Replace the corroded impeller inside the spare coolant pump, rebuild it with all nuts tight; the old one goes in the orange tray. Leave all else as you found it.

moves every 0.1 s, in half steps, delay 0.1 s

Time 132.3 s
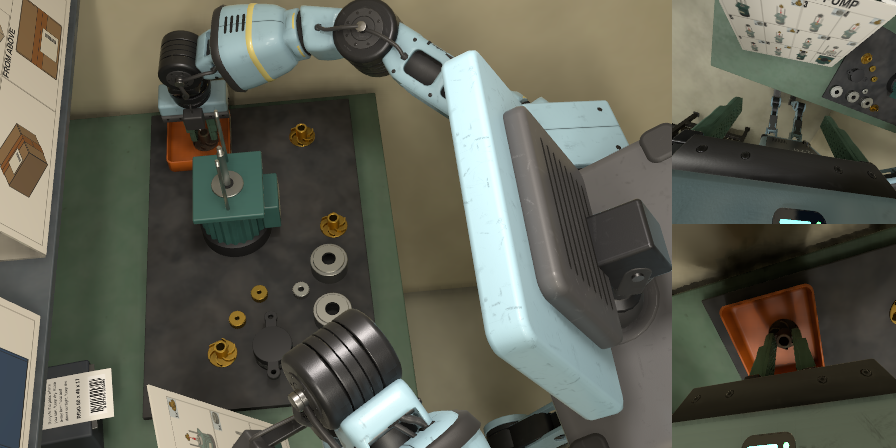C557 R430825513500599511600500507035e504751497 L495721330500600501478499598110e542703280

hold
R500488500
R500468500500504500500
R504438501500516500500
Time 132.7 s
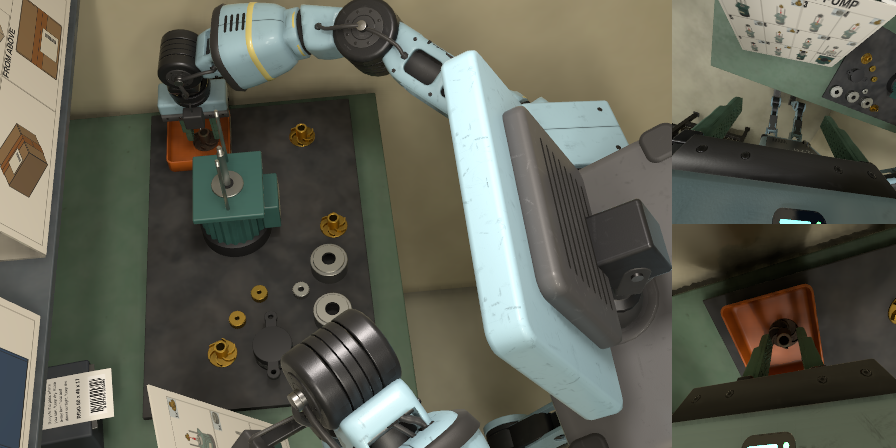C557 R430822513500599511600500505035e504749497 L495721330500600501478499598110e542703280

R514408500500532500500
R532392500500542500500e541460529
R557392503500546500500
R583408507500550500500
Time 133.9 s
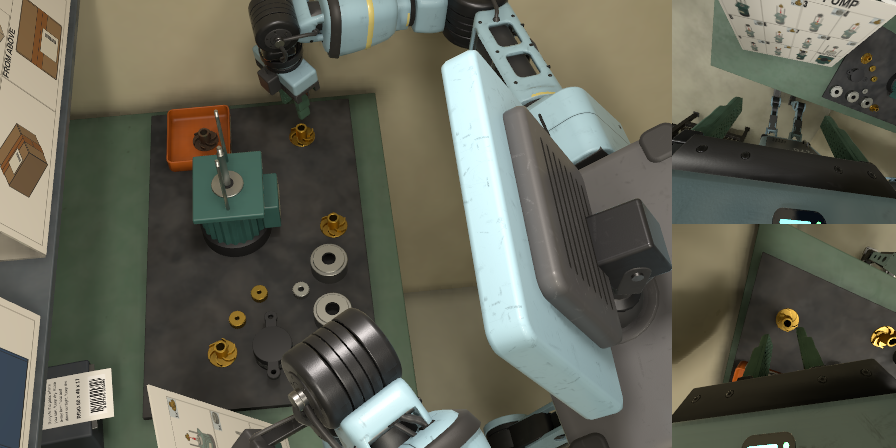C557 R472812515508599507562500421035e544761521 L495721330500600501478499598110e542703280

R503526500500510500500
hold
hold
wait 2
R500518500
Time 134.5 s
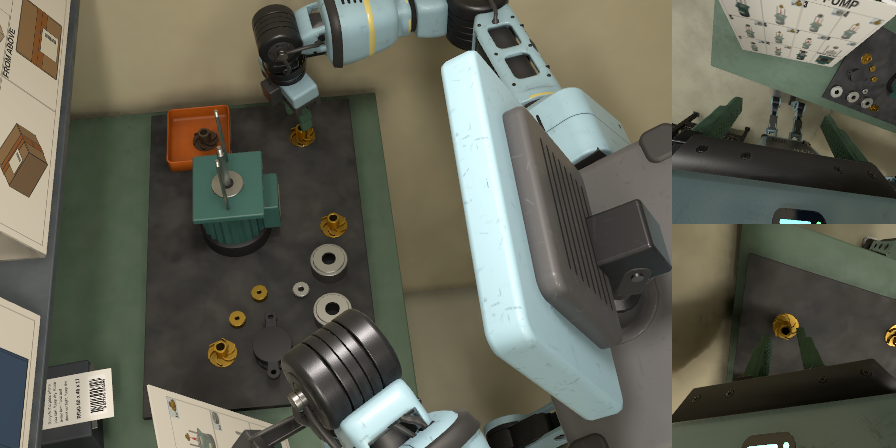C557 R472818515509599506556500417035e544762521 L495721330500600501478499598110e542703280

R503538500
R503538500
R503530500
R500516500
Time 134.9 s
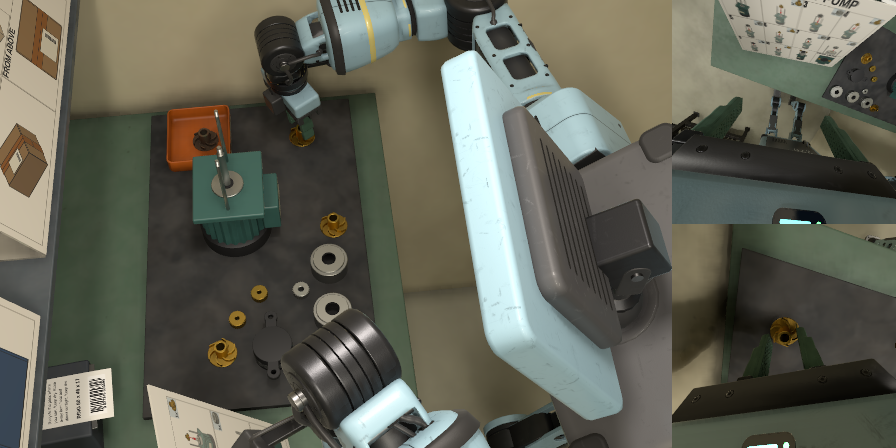C557 R473824515509599506556500417035e544763521 L495721330500600501478499598110e542703280

R500506500500500500474
hold
hold
hold
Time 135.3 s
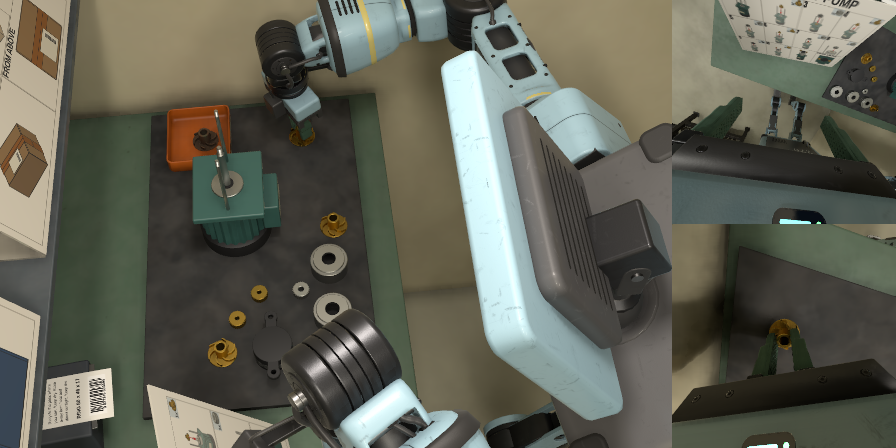C557 R473826515509599506556500417019e544763521 L495721330500600501478499598110e542703280

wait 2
R498484499
R498466499500498500500
R498440499500488500500
R498416496500478500500
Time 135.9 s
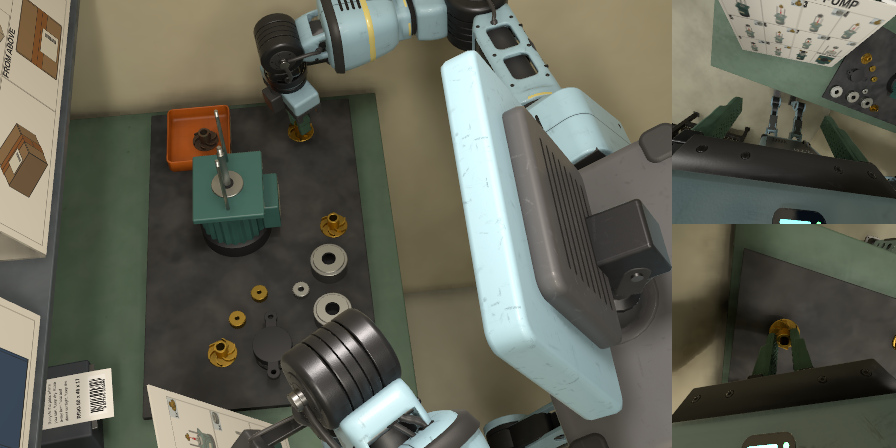C557 R473819515508599506559500419019e545763521 L495721330500600501478499598110e542703280

R492392487500468500500
R487380476500462500500
R480378466501460498500
R474380454501460498500
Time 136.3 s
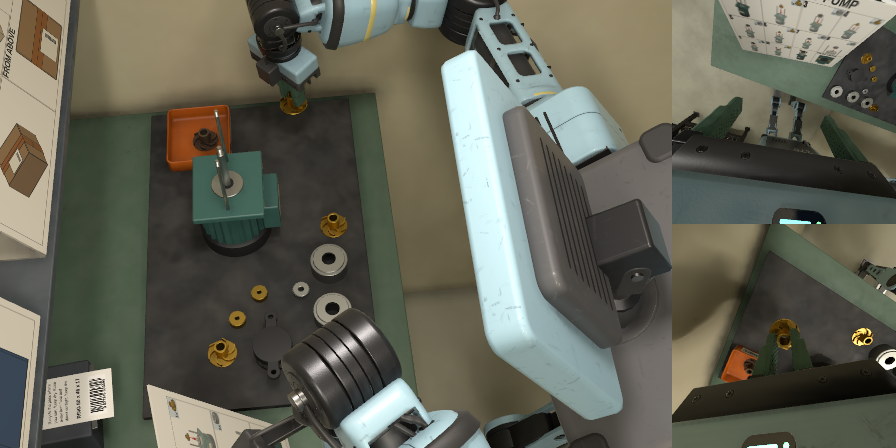C557 R470794510506599508578501438019e540756520 L495721330500600501478499598110e542703280

R469388444500462500500e453428479
R464392433500462500500
R460408422498460499500
R452414412498460499500e450406450
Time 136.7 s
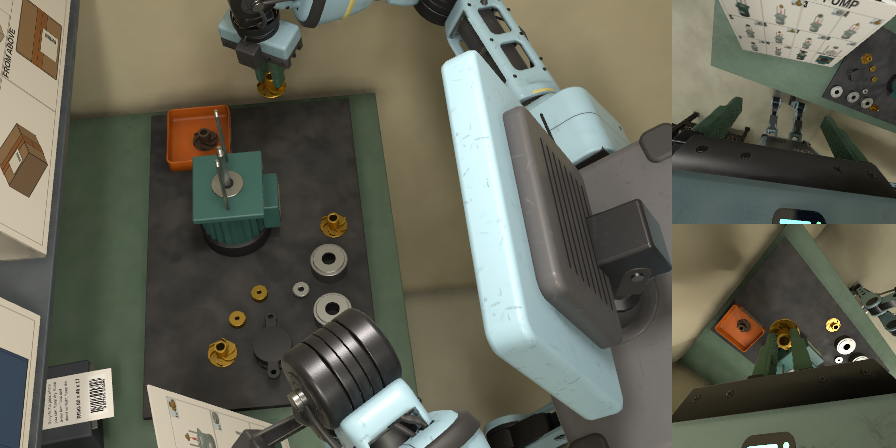C557 R464773498504599510591500459019e533744516 L495721330500600501478499598110e542703280

R448430404500460500500e451400438
R446448400500462500500e453414432
R448482404500464500500e451448438
R456518417499468502500
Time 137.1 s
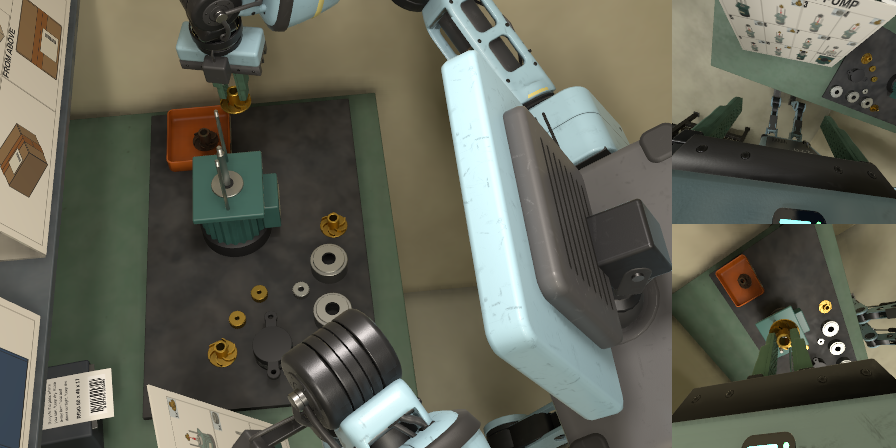C557 R452759477502599511599500488019e522724503 L495721330500600501478499598110e542703280

R471546448499474502500
R486556475499480502500
R496538495497488500500
R500514500
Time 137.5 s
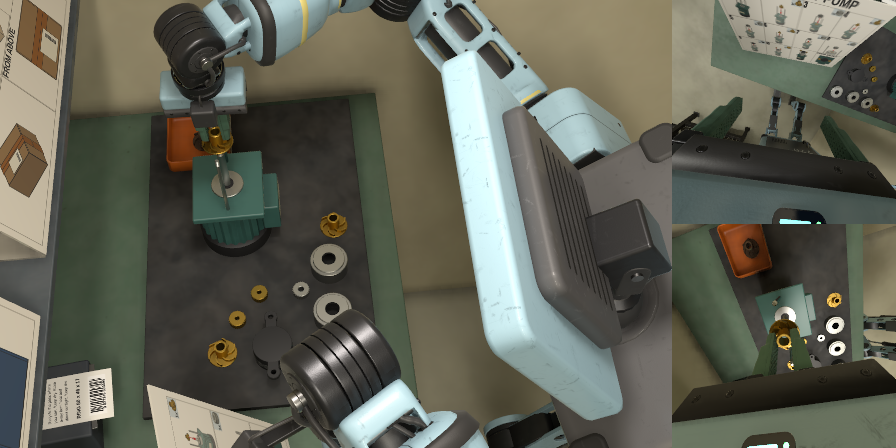C557 R447768467499599511600500506019e515722497 L495721330500600501478499598110e542703280

R500500500500500500500
R500500500
hold
hold
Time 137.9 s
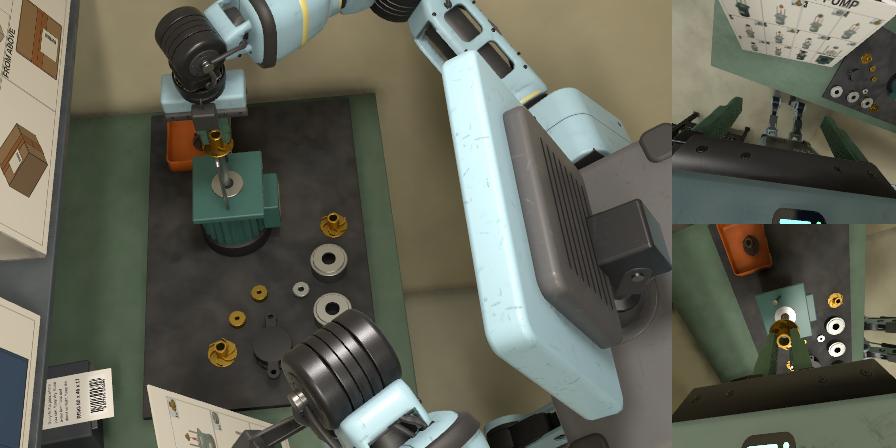C557 R447769467499599510600500507019e515723497 L495721330500600501478499598110e542703280

hold
R500510503
R500522503
R500534503
R502544501
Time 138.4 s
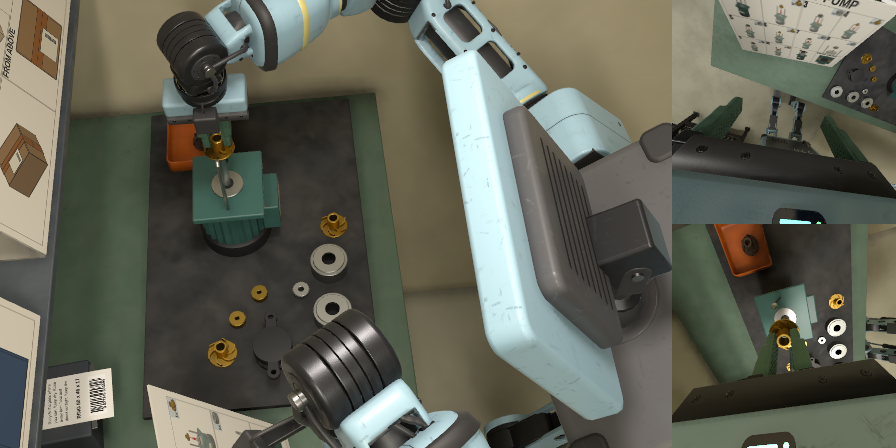C557 R447772468499599510600500507019e515724498 L495721330500600501478499598110e542703280

R502562501
R502576501
R500568503
R500554503e495524507
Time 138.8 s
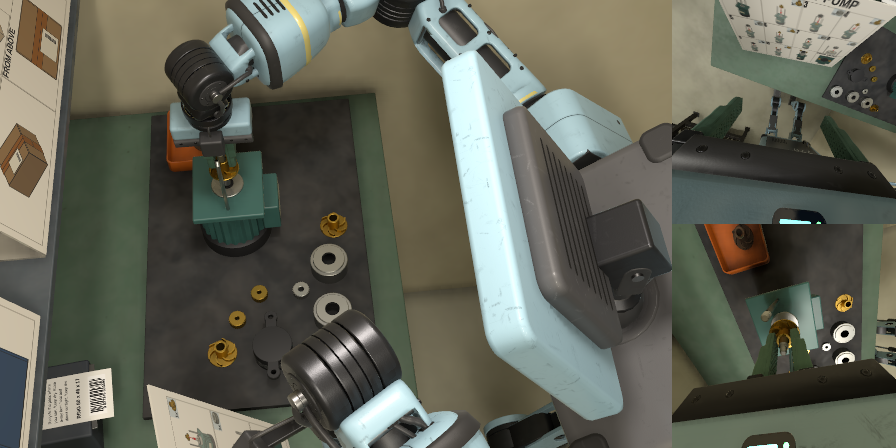C557 R447788468499599510600500507019e514729500 L495721330500600501478499598110e542703280

R500536503
R502526501
R502514501
hold
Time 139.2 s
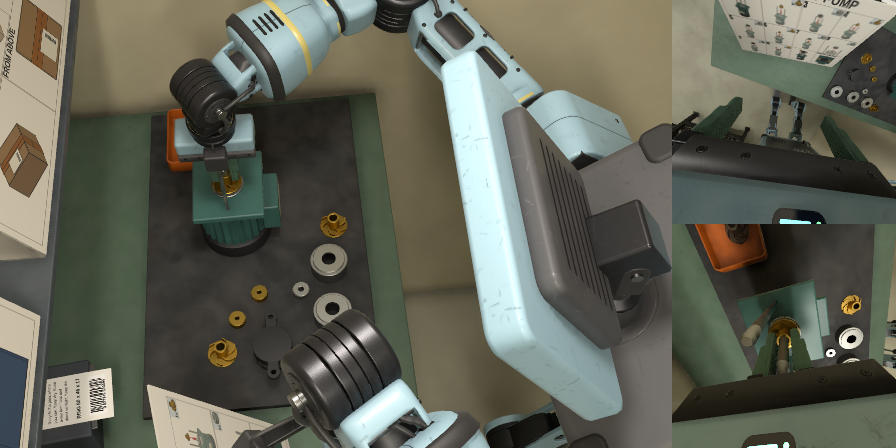C557 R447793468499599510600501507019e514731501 L495721330500600501478499598110e542703280

hold
hold
R500506503501500498516
hold
hold
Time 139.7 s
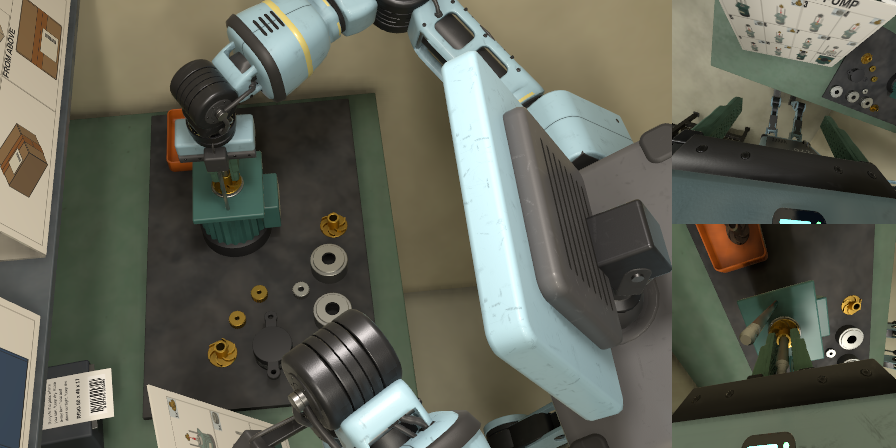C557 R447793468499599511600500507026e514731501 L495721330500600501478499598110e542703280

hold
R500488500
R500470500
R500444500
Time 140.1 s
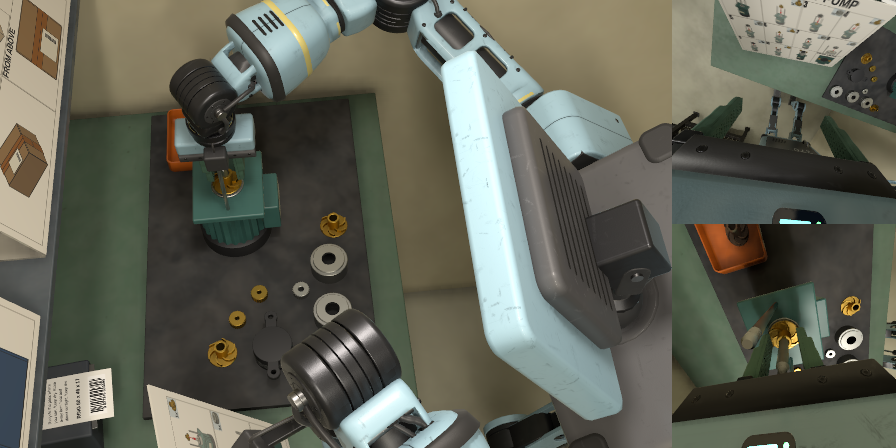C557 R447791468499599511600500507035e514731500 L495721330500600501478499598110e542703280

R498418499
R502400494
R505394489e505466486
R519410469
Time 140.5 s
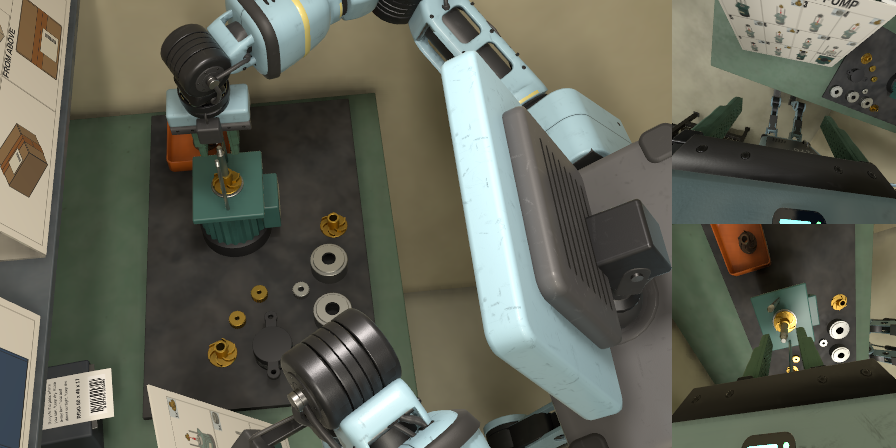C557 R447771467499599511600500507035e515724498 L495721330500600501478499598110e542703280

R540430440
R555454416500500500540
R563478405500500500540
R566502400498500499538
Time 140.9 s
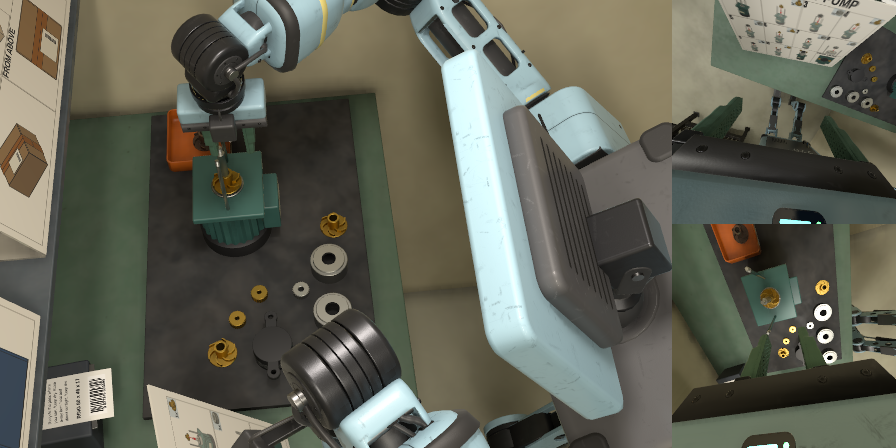C557 R458760451498599511600501507053e516716495 L495721330500600501478499598110e542703280

R566518400e490482476
R565530401e485484470
R563544405e481484464
R560556408e476486458
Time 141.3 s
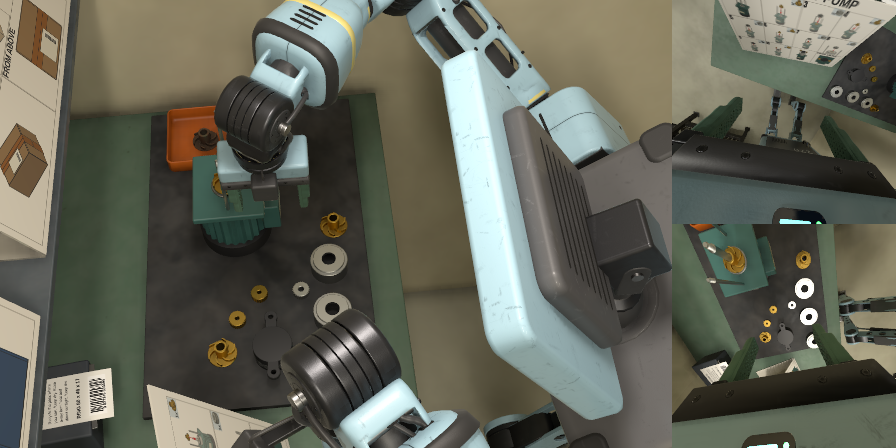C557 R472766430499599511600501507077e514712488 L495721330500600501478499598110e542703280

R557566413e469492454
R553578418
R547586428498500499500e457512450
R541596438e445538456
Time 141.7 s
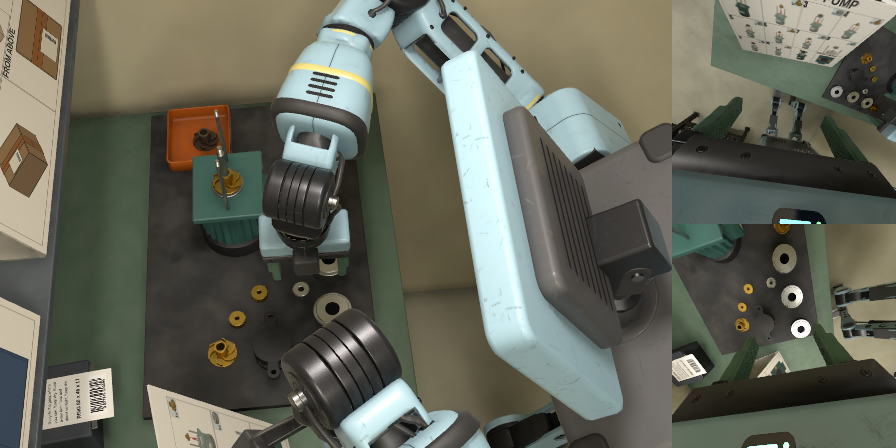C557 R483782412499599511600500507077e506711478 L495721330500600501478499598110e542703280

R535606447e437562460
R527610458e437582468
R520614472e444596475
R512602484e459582481
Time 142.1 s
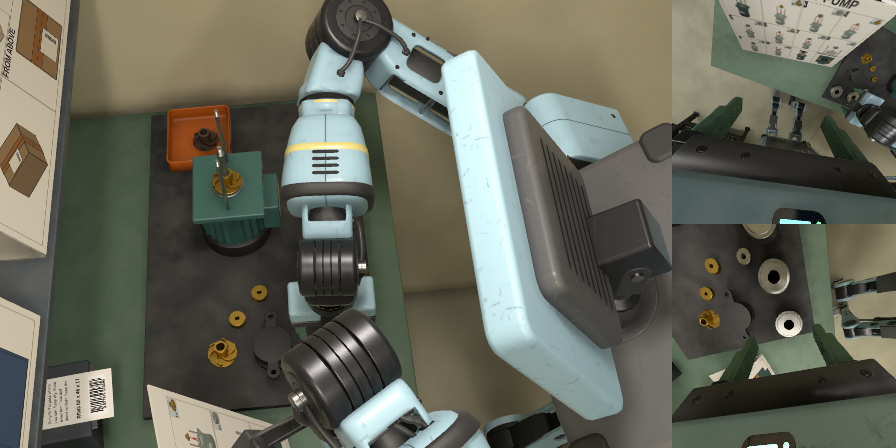C557 R489805403499599511600500507077e493727470 L495721330500600501478499598110e542703280

R507582490e475556487
R502552497
R502522501
R500504500
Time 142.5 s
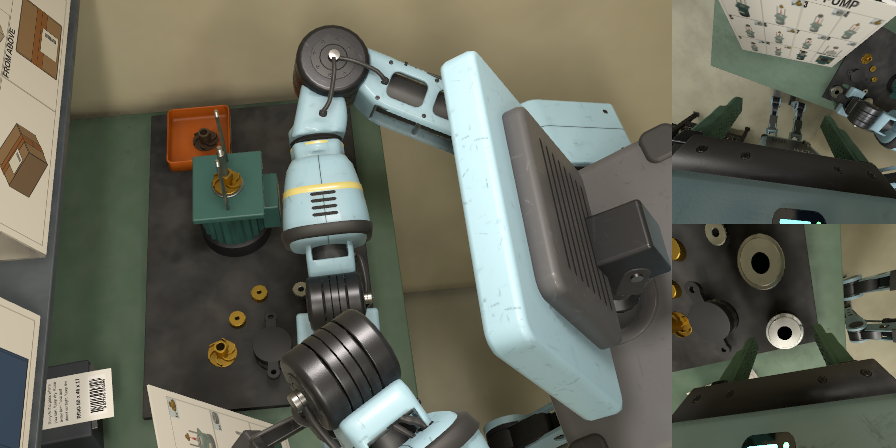C557 R490818402499599511600500507077e490736468 L495721330500600501478499598110e542703280

hold
hold
hold
R500518500e494524501
R500538500e490542500
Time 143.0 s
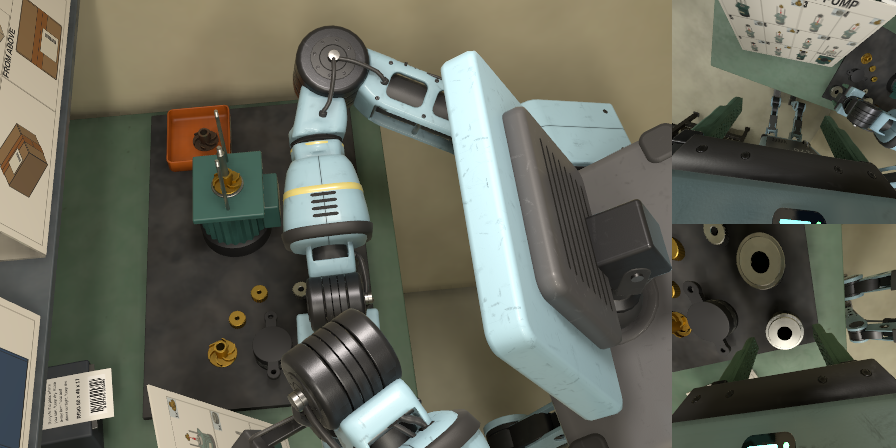C557 R490818402499599511600500507077e490735468 L495721330500600501478499598110e542703280

R500540500e491540496
R500530500e494524501
R501516498
R500506500500500500473
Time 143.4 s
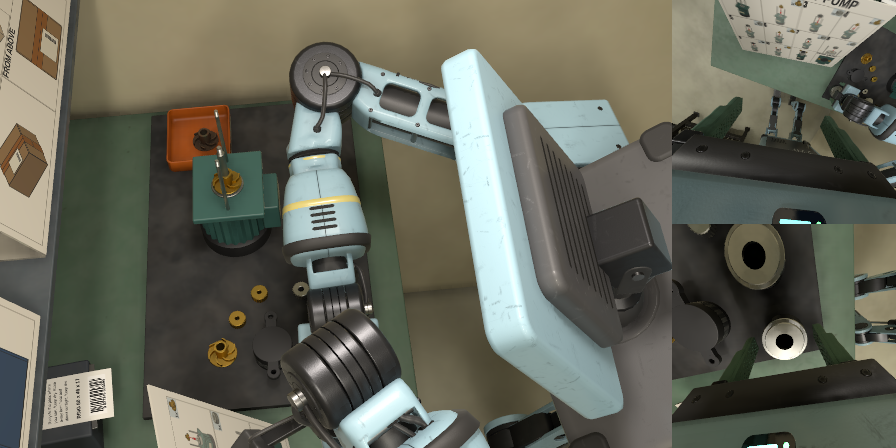C557 R490826402499599511600500507077e488743467 L495721330500600501478499598110e542703280

hold
hold
hold
hold
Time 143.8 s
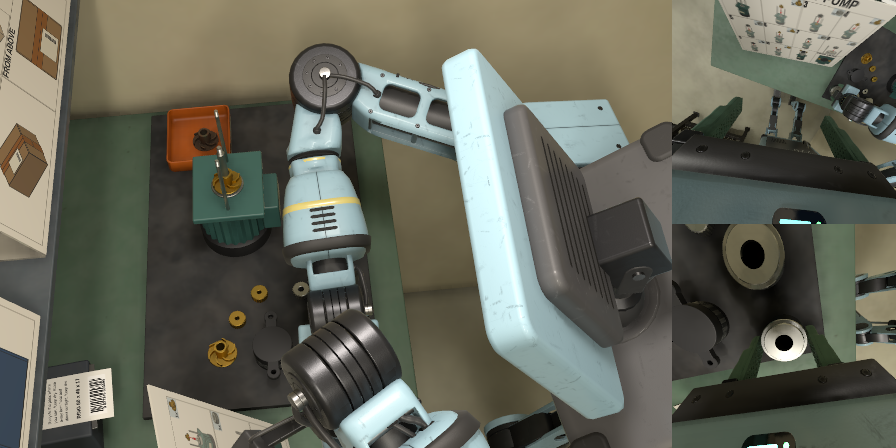C557 R490826402499599511600500507059e488743467 L495721330500600501478499598110e542703279

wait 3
R500484500
R500466500
R499438502
R497414505e517458517
R492392511e525452527
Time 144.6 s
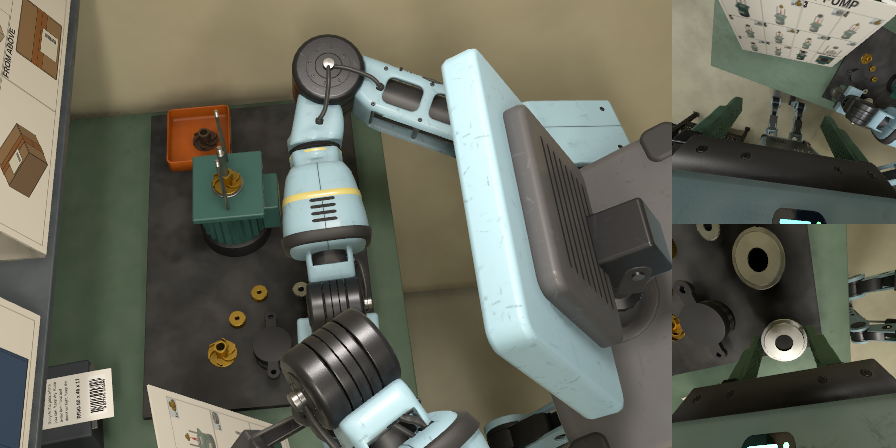C557 R490819402499599511600500507059e489739469 L495721330500600501478499598110e542703280

R485378521e532450535
R477378533e537452541
R470382542e538462544
R463390552
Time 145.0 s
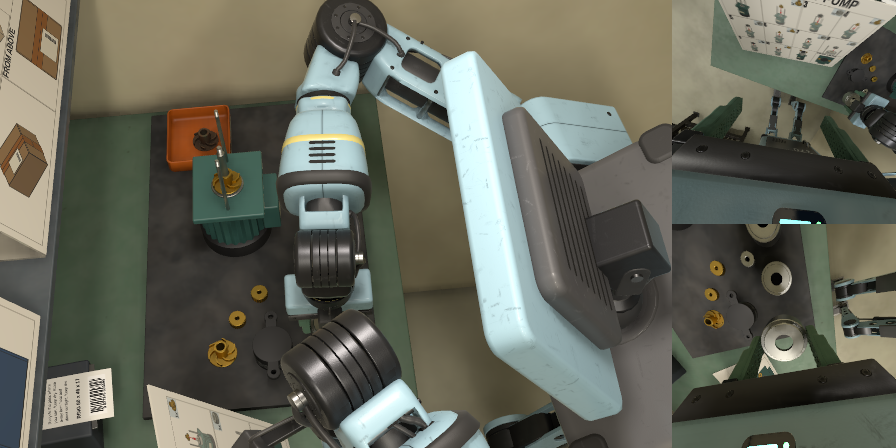C557 R487794406499599510600500507059e496729476 L495721330500600501478499598110e542703280

R458394563
R451402573
R446412579
R441422586e537480531
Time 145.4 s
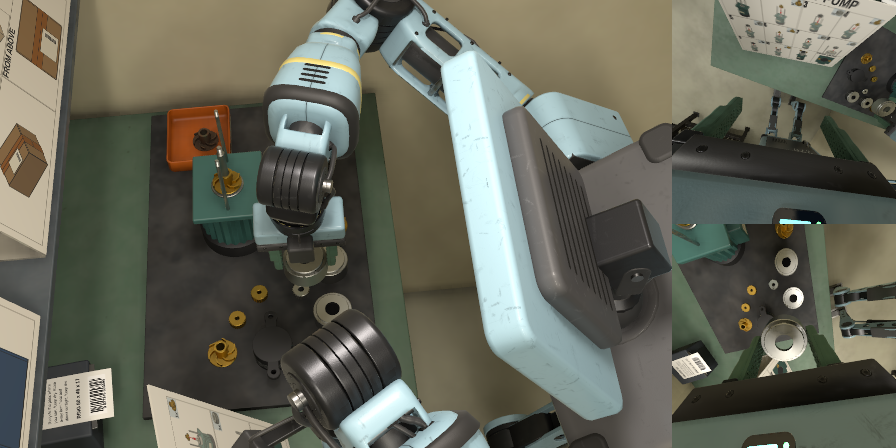C557 R477768422499599510600500507059e506722488 L495721330500600501478499598110e542703280

R438432591e543464523
R433444597e542464517
R430456602e536466511
R429478607e523482509
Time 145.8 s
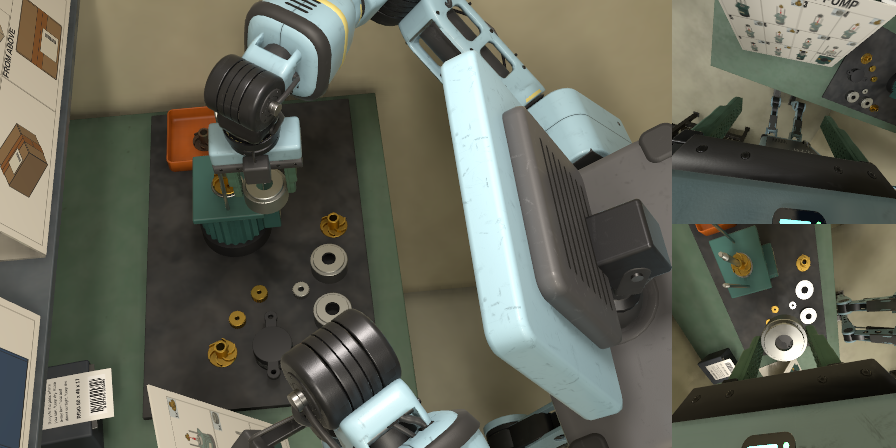C557 R465756439500600510600499507059e513717492 L495721330500600501478499598110e542703280

R429498607
R436534597
R447562578
R466574552
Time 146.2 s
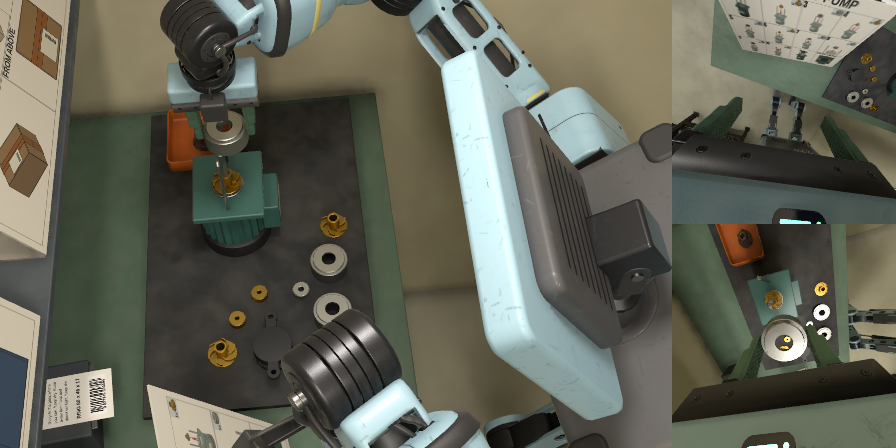C557 R451755461500600510600499507059e516717494 L495721330500600501478499598110e542703280

R484566523
R495540507
hold
hold
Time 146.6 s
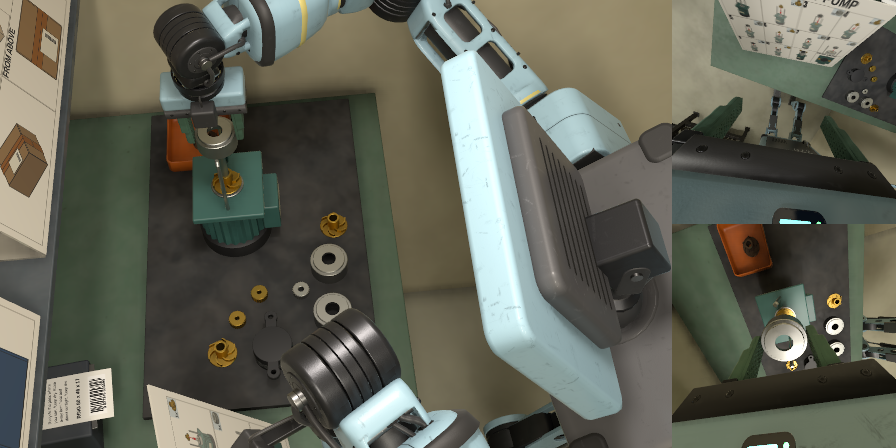C557 R447769468500599510600500507059e515723497 L495721330500600501478499598110e542703280

hold
hold
R500520500
R501542498
R502562501
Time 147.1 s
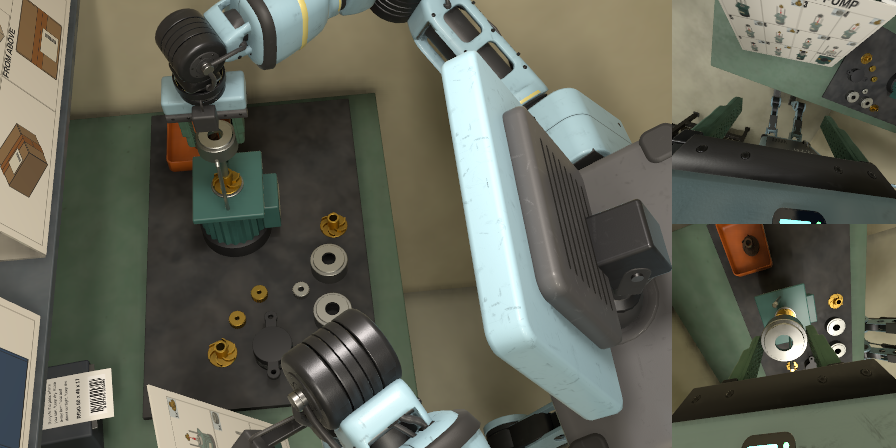C557 R447772468500599511600500507059e515723498 L495721330500600501478499598110e542703280

R502570501e496528512
R502572501e495530511
R500566500e494528508
R500548500
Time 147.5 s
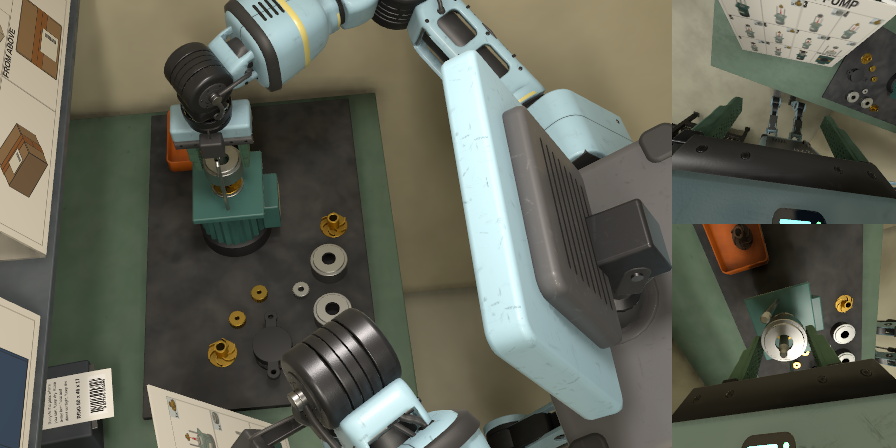C557 R447788468500599511600500507059e514730500 L495721330500600501478499598110e542703280

R501532498
R501522498
R500518500
hold
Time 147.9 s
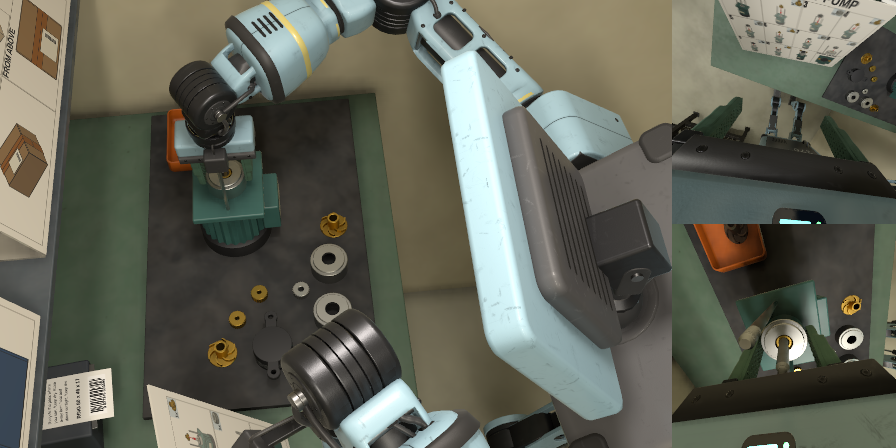C557 R447794468499599511600500507059e513732501 L495721330500600501478499598110e542703280

R500502500
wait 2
R500504500500502500518
hold
R500502500500500500500
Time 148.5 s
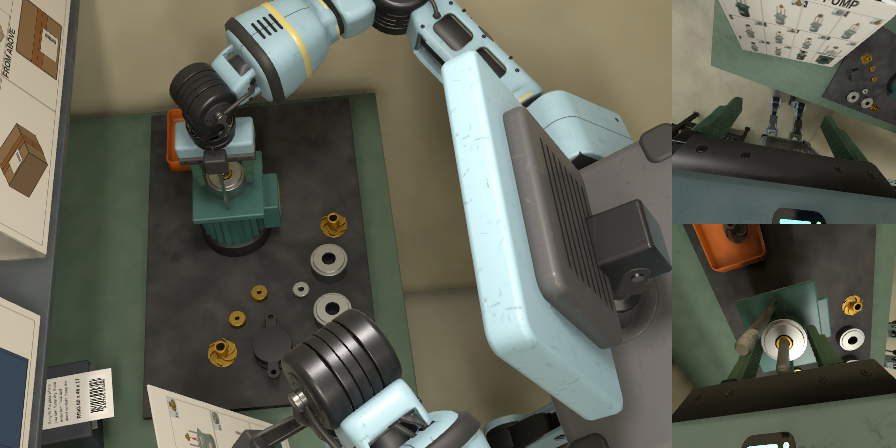C557 R447795468499599511600500506069e513732501 L495721330500600501478499598110e542703280

hold
R500488500
R500470500
R500444500
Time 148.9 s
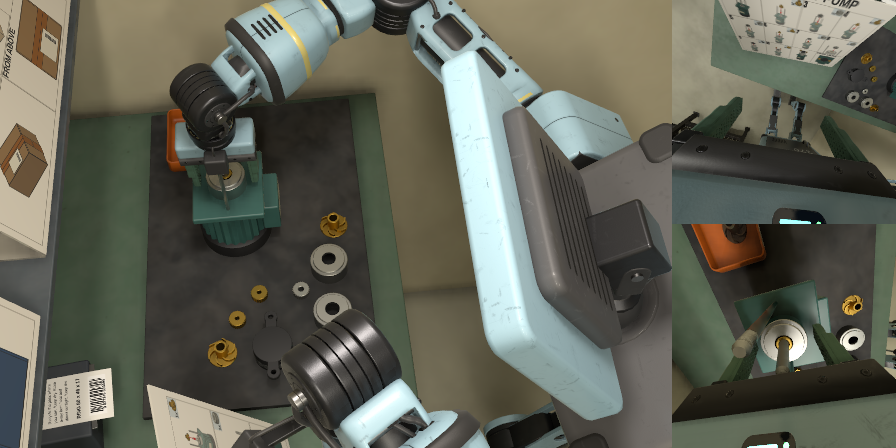C557 R447793468500599511600500506077e513731500 L495721330500600501478499598110e542703280

R500414500
R501402498
R506414499498500499500
R526438499
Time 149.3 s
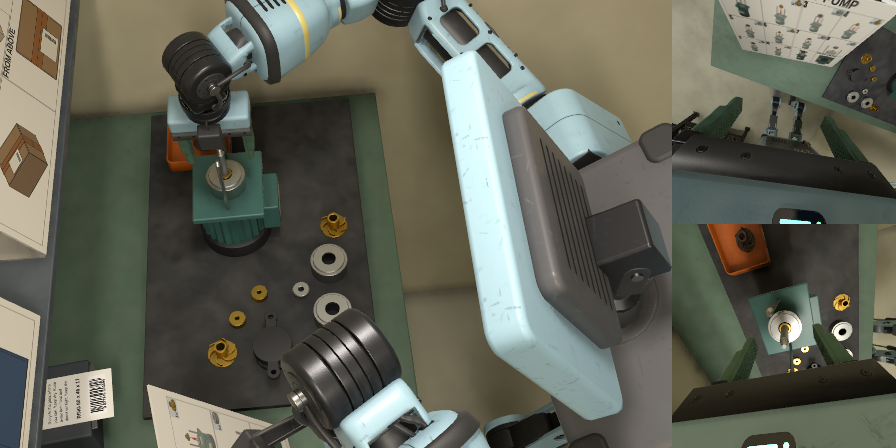C557 R447778468499599510600500506077e515726499 L495721330500600501478499598110e542703280

R559468500497500500500e536510535
R588502501496500499460e553536557
R602534501496500499460e558556563
R603562500496500499460
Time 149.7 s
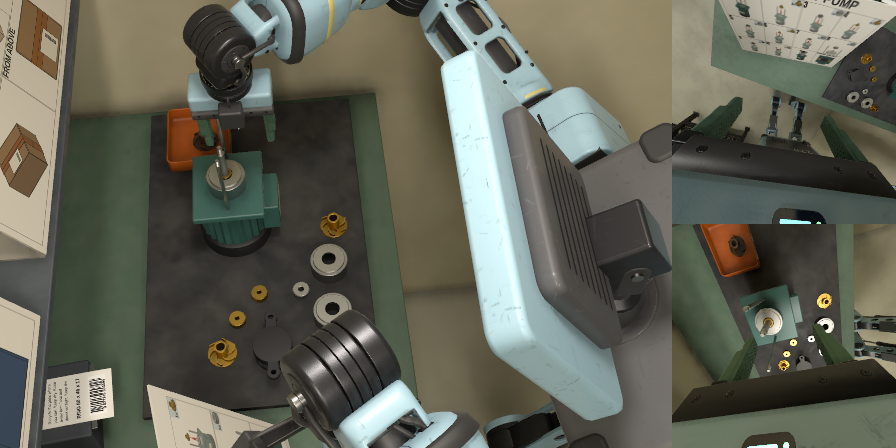C557 R458770467499600508600500506076e522727505 L495721330500600501478499598110e542703280

R593580500496500499473
R579598500495500497500
R567608499494502498500
R550612499494502498500
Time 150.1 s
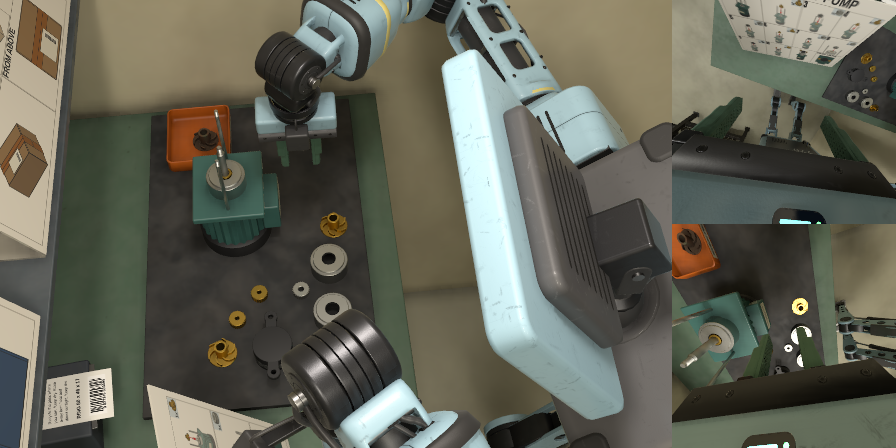C557 R478787467499600505600500507035e534744517 L495721330500600501478499598110e542703280

R534614500496500499500
R520606499496500499500
R511584498
R504552498
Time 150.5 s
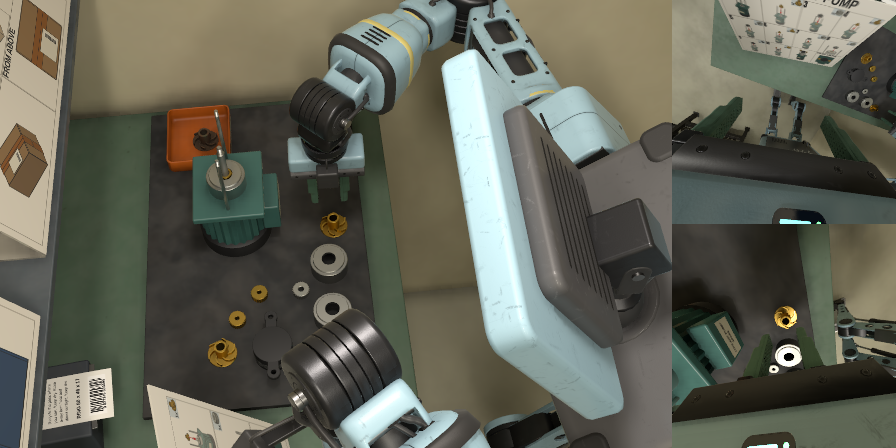C557 R487813467500600501600500506035e542759521 L495721330500600501478499598110e542703280

R501522498
R500504500
hold
hold
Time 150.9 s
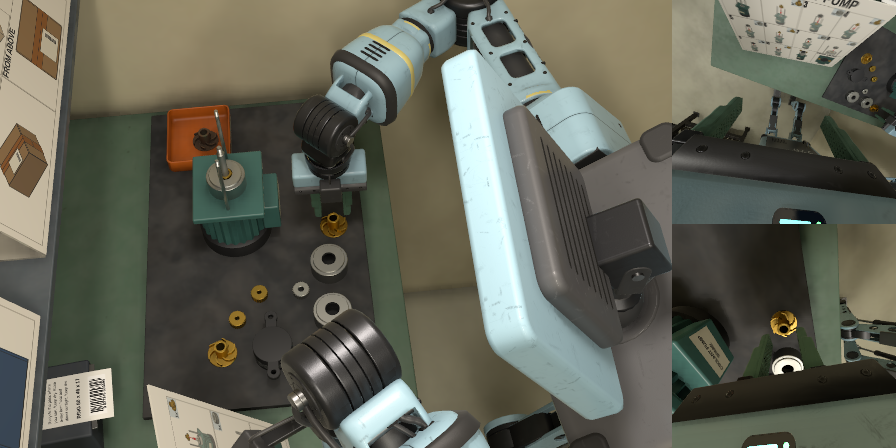C557 R487818467500600501600500506035e542759521 L495721330500600501478499598110e542703280

hold
R499520502
R499540502
R499540502
R500530500
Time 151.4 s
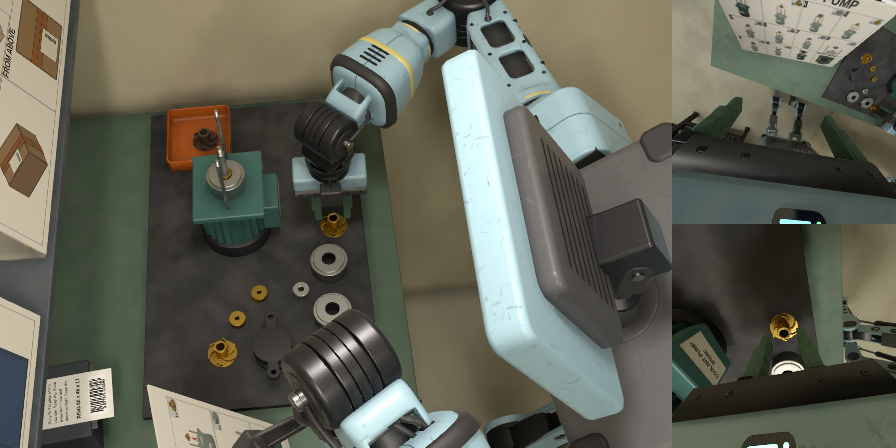C557 R487823467500600501600500506035e541759520 L495721330500600501478499598110e542703280

R500516500
R500506500500500500475
hold
hold
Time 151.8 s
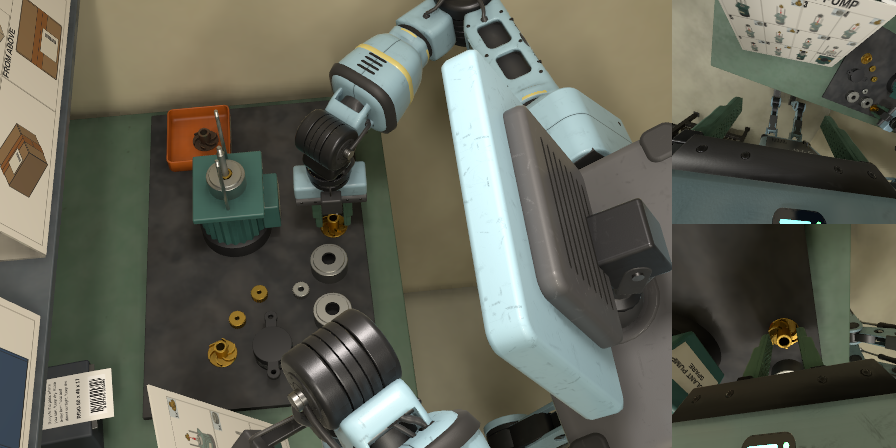C557 R487826467500600501600500506031e541759520 L495721330500600501478499598110e542703280

hold
hold
hold
R500486500
R500468500
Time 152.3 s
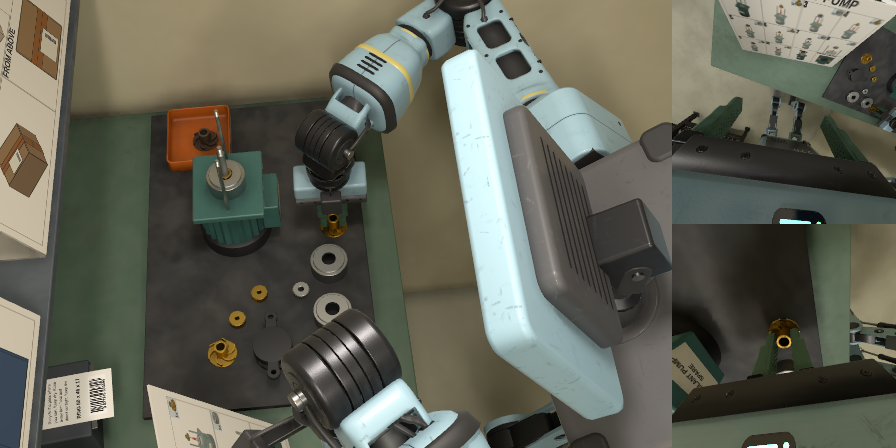C557 R487825467500600501600500506019e541759520 L495721330500600501478499598110e542703280

R500442500
R497420500
R491400499
R484386498
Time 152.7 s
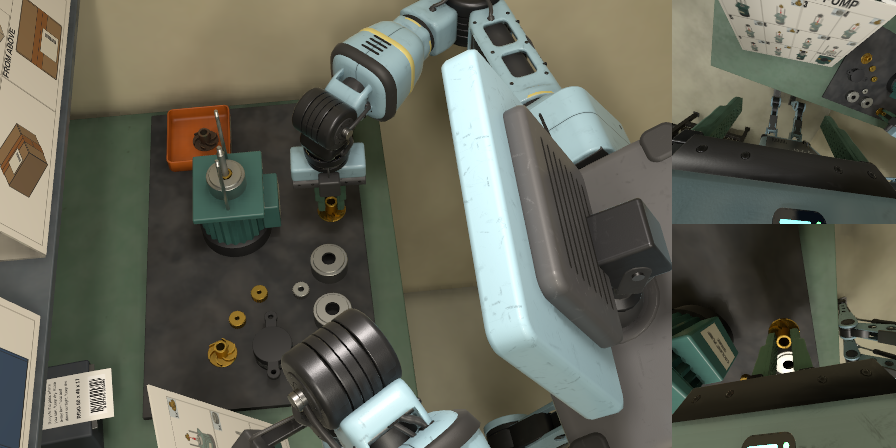C557 R486809467500600500600500506019e541758520 L495721330500600501478499598110e542703280

R476382500
R463384501e468440487
R448390500498498499500e462430478
R435398498e459416468
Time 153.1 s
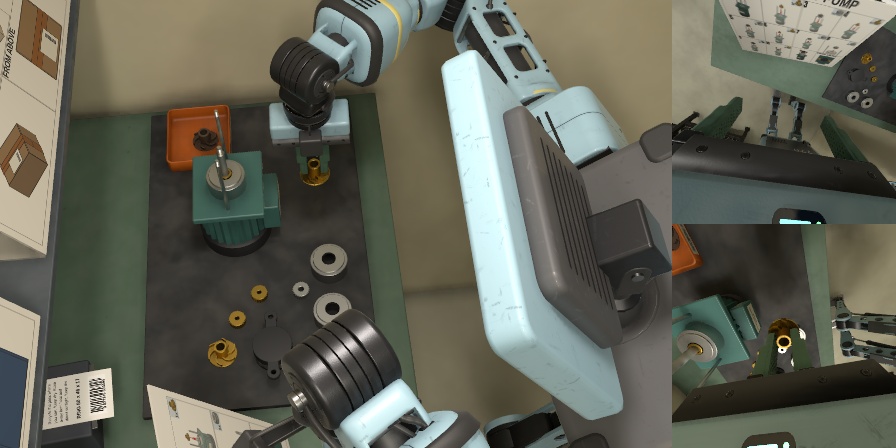C557 R478783467501600500600499507019e534745517 L495721330500600501478499598110e542703280

R420410499e454412458
R405426499e447420447
R395450499e440434440
R395476499e439450437
